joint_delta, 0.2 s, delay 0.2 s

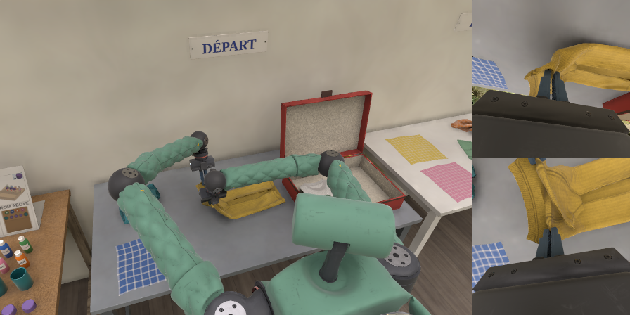R joints 85 18 -89 108 -117 90 89, 729 123 129, 38 0 -93, 0 -100 0, 3. L joints 102 25 -115 75 -59 90 -136, 864 119 130, -38 0 -93, 0 -100 0, 6. Torso joints 622. Base. Camera -269 357 1192, 74 -26 -62, -32 -95 1

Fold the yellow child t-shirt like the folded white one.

R529552509537533503483502 L516462511482524515522501 B500500500
